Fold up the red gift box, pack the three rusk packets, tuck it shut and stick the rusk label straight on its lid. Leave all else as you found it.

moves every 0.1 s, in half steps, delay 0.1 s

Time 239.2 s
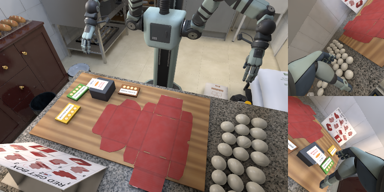C548 R425625449500600500465500406080t513490603i518589604m503590605r489590602e488560506 L617630394500600500536500593081t513510603i518411604m503411605r489410602e590563465

R499500503 L499498503
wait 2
Re497492493 L499500503e499492494
R499500503e498484490 Le498486490
Re497480488 Le499482487
R499502503e496480486 Le499480487
Re495476485 Le498478486
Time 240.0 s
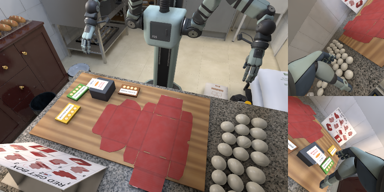C548 R425625449500600500465500406080t513490603i518589604m503590605r489590602e487557505 L617631394500600500536500593081t513510603i518411604m503411605r489410602e590560464

Re494474483 Le499476483
Re492472482 Le501474482
Re492470482 Le502472479
Re491470480 Le502472479
Re488470479 Le504474480
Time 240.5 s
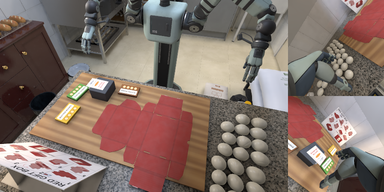C548 R425625449500600500465500406080t513490603i518589604m503590605r489590602e486548500 L617630394500600500536500593081t513510603i518411604m503411605r489410602e590551458

Re488470479 Le504474480
Re488470479 Le504474480
Re486472480 Le506476480
Re486474480 Le506478480
Re486474480 Le504478480
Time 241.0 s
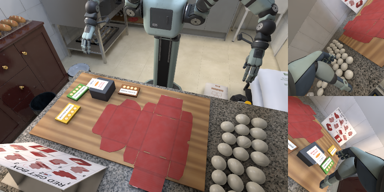C548 R425625449500600500465500406080t513490603i518589604m503590605r489590602e483541496 L617631394500600500536500593081t513510603i518411604m503411605r489410602e591546455

Re485474478 Le507478481
Re486478480 Le506482484
Re488484484 Le505486487
R500498504e490488487 Le504490489
Re493490490 L499496503e502492490
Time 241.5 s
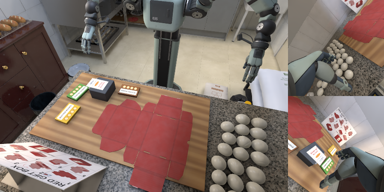C548 R425625449500600500465500406080t513490603i518589604m503590605r489590602e480534491 L617631394500600500536500593081t513510603i518411604m503411605r489410602e593539450

Le501494493
L499496503
hold
hold
hold
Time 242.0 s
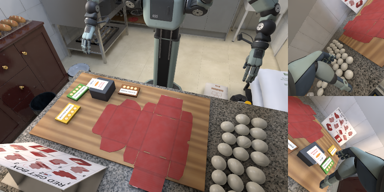C548 R425625449500600500465500406080t513490603i518589604m503590605r489590602e479533490 L617630394500600500535500593081t513510603i518411604m503411605r489410602e593539449

Ri500501500
Rt500495498i500506497m500503498r500501500
Rt499488494i500513493m500510495r500506497
Rt500483489i500517489m500513491r500514492
Rt498484489i500517489m500518488r500515490
Rt500489490i500513489m500512490r500515489
Ri500510491m500508493r500509492
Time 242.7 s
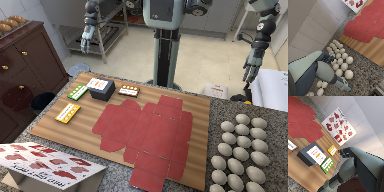C548 R425625449500600500465500406080t512474595i518602598m503602597r489601596e479533490 L617630394500600500535500593081t513510603i518411604m503411605r489410602e593539449

Rt501498497i500506493m500503497r500506495
Rt501499499i500501497
Ri500499500
R499504503
R503516501502500499500e489504494
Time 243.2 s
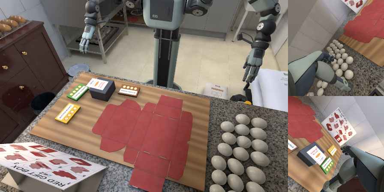C548 R425625449500600500465500406080t513469589i518610589m503610591r489611588e479533490 L617630394500600500535500593081t513510603i518411604m503411605r489410602e593539449

R506530499505498496500e480504494
R511542495506498495500e472508491
R515554495508498494500e469512490
R523564494508496494500e464514488
R532568492508494494500e457518489
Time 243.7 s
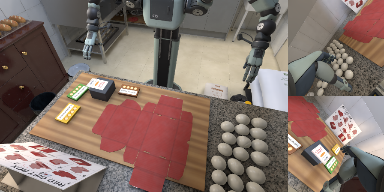C548 R429636447504600506466507406080t513469589i518610590m503610591r489611588e471535488 L617630394500600500535500593081t513510603i518411604m503411605r489410602e593539449

R538570491508494494500e453520489
R545570488508494494500e449524490
R555568486506494493500e445526490
R560560481503494492500e442530494
R562548478501496493500e441532496
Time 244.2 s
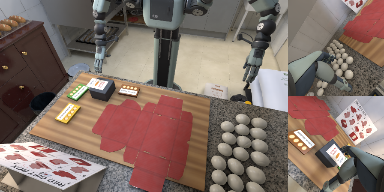C548 R440654444509599513472515405080t513469589i518610590m503610591r489611588e461540486 L617630394500600500535500593081t513510603i518411604m503411605r489410602e593538449

R564538477499496494500e444534497
R565526474496496495500e446536498
R563516475494498496500e449540499
R560504477494498496500e452540500
R555494477493498499500e456540500
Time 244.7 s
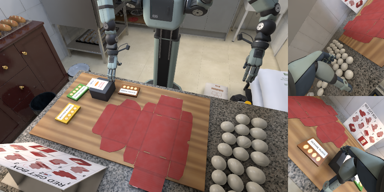C548 R459664436514598512476515404080t513469589i518610590m503610591r489611588e443551486 L617630394500600500535500593081t513510603i518411604m503411605r489410602e593538449

R549486477491500500500e461540502
R540480482491500500500e467534504
R532474483492500502500e470534503
R524472485492502502500e473532504
R516472486492502502500e478528504
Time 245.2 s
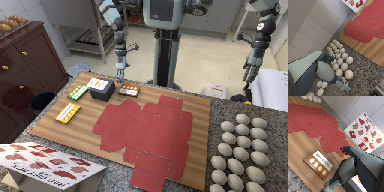C548 R470659430514599505476508403080t513469589i518610590m503610591r489611588e434560487 L617630394500600500535500593081t513510603i518411604m503411605r489410602e593538449

R508472488492502502500e480524505
R502474490492502502500e483520506
R501478493493502503500e488518503
R500482496e492514502
R499488498498502501500e493506503
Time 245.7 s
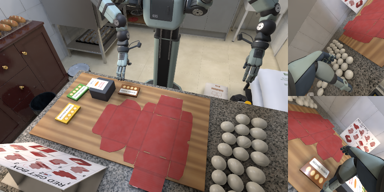C548 R472652426512599498474501403080t513469589i518610590m503610591r489611588e430565488 L617630394500600500535500593081t513510603i518411604m503411605r489410602e593538449

hold
hold
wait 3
R500498504
hold
hold
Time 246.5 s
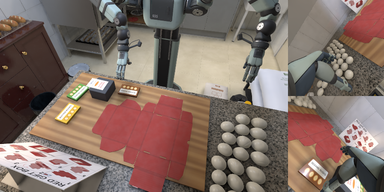C548 R472652426512599497474500404080t513469589i518610590m503610591r489611588e430565488 L617630394500600500535500593081t513510603i518411604m503411605r489410602e593538449

R499524503t500501501i500499501m500500501r500499501
R497550503t500504504i500496504m500496504r500495504
R496562502t500507506i500492506m500493506r500492506
R498560501497500499500t500510508i500490508m500490508r500489508
R499560503t500509507i500494505m500495504r500494504
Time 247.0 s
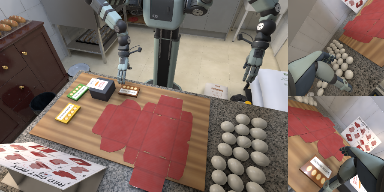C548 R471664426512599497474500404080t513475594i517603595m503604596r489604593e430573485 L617630394500600500535500594081t513510603i518411604m503411605r489410602e593538449

R500554504i500495504m500494504r500495504
R499534503t500502502i500496502m500498501r500497502
Rt500509503i500488505m500492503
Rt500496496i500498500m500498501
Rt500498498
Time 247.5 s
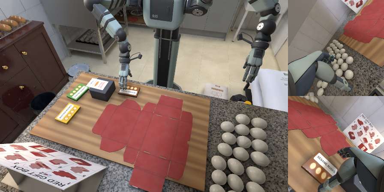C548 R472671426512599496474500404080t513484600i517594601m503597600r489599597e430578484 L617630394500600500535500593081t513510603i518411604m503411605r489410602e593538449

R499502503t500500499i500501500m500501500r500498501
R497524497t500498500i500502500m500500501e500524496
R495546494t500502502i500498502m500497502r500497502e500540496
R496552495t500506503i500498501m500498501
R497546499t500523506i500487504m500492502
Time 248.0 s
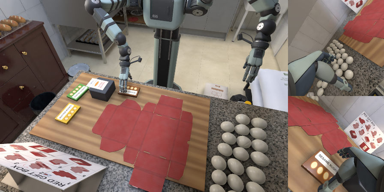C548 R471678425512599497474500404080t513481599i517595601m503596602r490596599e430583483 L617630394500600500535500594081t513510603i518411604m503411605r489410602e593539449

R501538502t500502501i500499501m500499501
R501532502t500506502i500496502m500498501
R499518503t500516502i500492502m500495501
R499506503t500494498i500503499m500502500
hold
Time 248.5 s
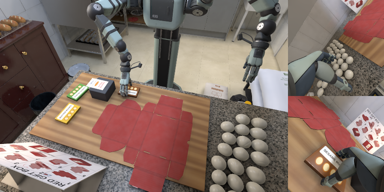C548 R471686424512599496474500404079t512497604i517587604m503590603r490595599e432589481 L617630394500600500535500593081t513510603i518411604m503411605r489410602e593538449

Rt500485495i500507497
Rt500496499i500499501m500498501r500498501
Rt500504502i500494503m500494502r500494503
Rt500510504i500490503m500490502r500491503
Rt500512503i500488502m500489501r500489502
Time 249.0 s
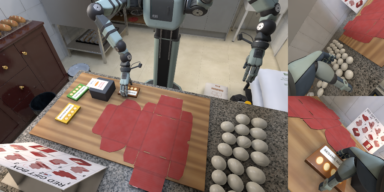C548 R471687424512599496474500404080t513488603i517588604m503589605r490590602e432589481 L617630394500600500535500593081t513510603i518411604m503411605r489410602e593539449

Rt500510502i500490501m500489500r500489500
Rt500499499i500499500m500499500
Rt500501500i500498501r500501500
Rt500508502i500496501r500499500
Rt500510503i500493502m500498501r500497501
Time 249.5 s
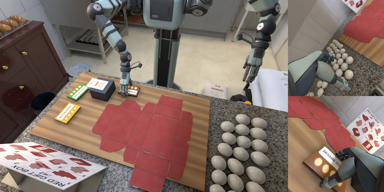C548 R471687425512599496474500404080t513490603i517583605m503584605r489583602e432589481 L617630394500600500535500593081t513510603i518411604m503411605r489410602e593539449

Rr500498500
Rt500514503i500488500m500492500r500498500
hold
Rm500494499
Ri500491501m500496500r500498500
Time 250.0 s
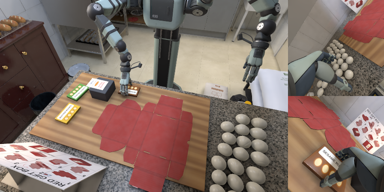C548 R471686424512599496474500404077t513491604i518580605m503581605r489582602e432589481 L617630394500600500535500593081t513510603i518411604m503411605r489410602e593538449

R499496503m500497500
R499486503
R499472503
R497456503
R494444507
R487424519
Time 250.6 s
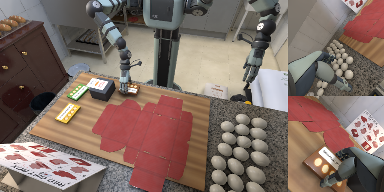C548 R471681425512599496474500404077t513491604i518581605m503581605r489582602e431585482 L617630394500600500535500593081t513510603i518411604m503411605r489410602e593539449

R474412534e466442545
R456426543e453454561
R438450546e448474573
R414468553500502500500
R394478558
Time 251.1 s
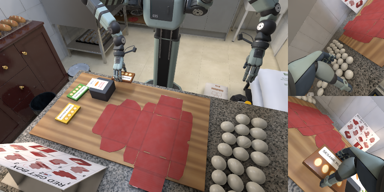C548 R462663433512599496473499404077t513491604i518581605m503581605r489582602e421573496 L617630394500600500535500593081t513510603i518411604m503411605r489410602e593538449

R383486556500502500500
R379494554
R377500548501504502500
R376508546e481538601
R381516542500502500500t500513503m500496500r500497501e489540586
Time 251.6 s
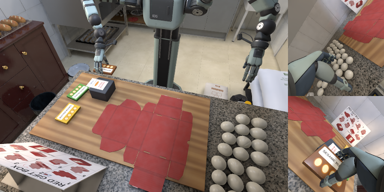C548 R431660447512599496471499404077t513491604i518581605m503581605r489582602e407576529 L617630394500600500535500593081t513510603i518411604m503411605r489410602e593538449

R388522539500502500500e495538562
R409530531
R429540524501502502500r500499500 L501500502
R449560515
R467572509500502500500
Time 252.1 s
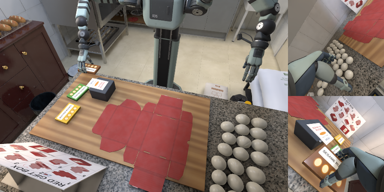C548 R404667457512599496470499405077t513490604i518580605m503581605r489581602e406585544 L617630394500600500535500594081t513510603i518411604m503411605r489410602e593538449

R485550505
R496516502
hold
hold
hold
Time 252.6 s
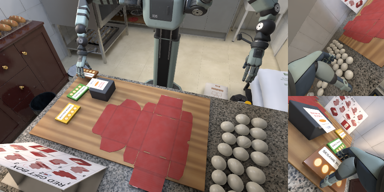C548 R399678458512599496469500405077t513490604i518580605m503581605r489581602e405587539 L617630394500600500535500593081t513510603i518411604m503411605r489410602e593538449

hold
R502498499
hold
hold
hold
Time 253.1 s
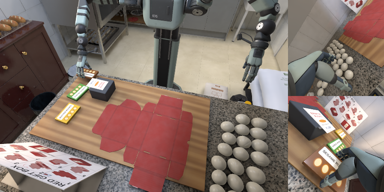C548 R399678457512599496469500405077t513490604i518580605m503581605r489581602e405587539 L617630394500600500535500593081t513510603i518411604m503411605r489410602e593538449

R501518502
R501540502
R503542501
R503530501
R501514502
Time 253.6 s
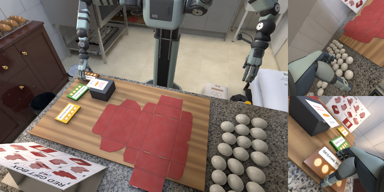C548 R399685457511599496469500405077t513490604i518580605m503581605r489581602e405588535 L617630394500600500535500594081t513510603i518411604m503411605r489410602e593538449

R501502502
Rt500512503
hold
Rt500509502i499493500m500497500
Rt500503501i500498500m500499500r500499500
Rt500501500i500501500m500501500r500501500
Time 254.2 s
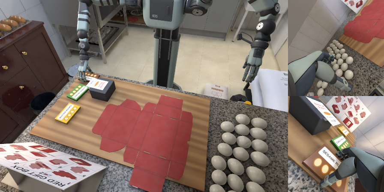C548 R399686458511599496469500405078t513490603i517580605m503581605r489581602e405589534 L617630394500600500535500593081t513510603i518411604m503411605r489410602e593538449

Rt500500499
Rt500500499i500501500m500502500r500502500
Rt500499499i500501500r500502500
Rt500497498i500503500m500503500r500504500
Rt500492496i500507499m500508499r500508499
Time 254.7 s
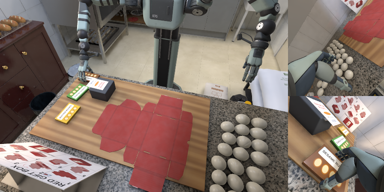C548 R399686458511599496469500405080t513488602i517583605m503583605r489583602e405589534 L617630394500600500535500593081t513510603i518411604m503411605r489410602e593538449

Ri500511497m500511498r500511498
Rt500496498i500508497r500508498
hold
Rt500502501
Rt501502502
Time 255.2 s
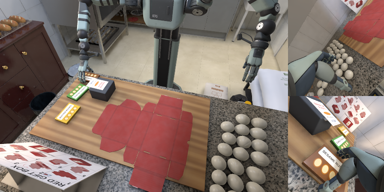C548 R399686458511599496469500405080t513482599i518593602m503594603r489594600e405589534 L617630394500600500535500593081t513510603i518411604m503411605r489410602e593538449

Rt501503502
hold
Rt499502501
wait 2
R501496502
R501484502
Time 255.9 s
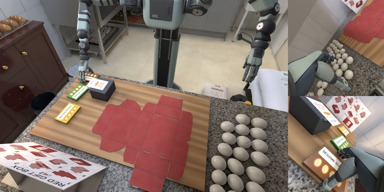C548 R399686458511599496469500405080t513485601i518593602m503594603r489594600e405589534 L617630394500600500535500593081t513510603i518411604m503411605r489410602e593538449

R501466502
R503432501500498500500
R510402498503498501500
R538388482503496503500
R567392464506494504500
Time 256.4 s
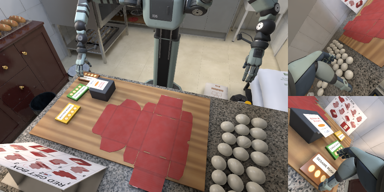C548 R403667456511599497471500404080t513485601i518593602m503594603r489594600e406583542 L617630394500600500535500593081t513510603i518411604m503411605r489410602e593538449

R585426454507492506500e505456449
R590462447507494506500e509462423
R593484439506494504500e517462399
R595492434505494502500
R599494428505494502500
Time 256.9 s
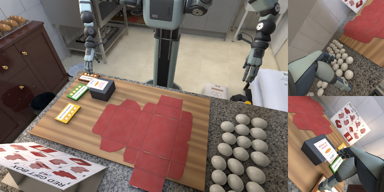C548 R424656442507600503476505403080t513485601i518593602m503594603r489594600e408574527 L617630394500600500535500593081t513510603i518411604m503411605r489410602e593538449

R604494419504494505500
R608494410504494505500
R614496403503494503500
R618498397503494503500e604506377
R615498401503494503500e607518393
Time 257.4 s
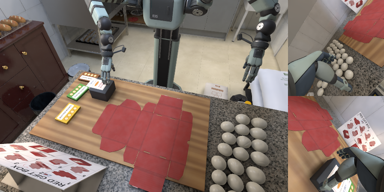C548 R456655414503600509481509402080t513485601i518593602m503594603r489594600e431567486 L617630394500600500535500594081t513510603i518411604m503411605r489410602e593538449

R573498440503496501500
R525498482
hold
hold
R497498503
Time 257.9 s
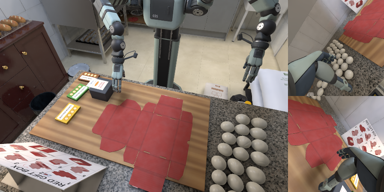C548 R465655406502599510483510402080t513485601i518593602m503594603r489594600e440569479 L617630394500600500535500593081t513510603i518411604m503411605r489410602e593538449

hold
B502503501
B507513502
B514527504
R505500497501500502500 B521539506
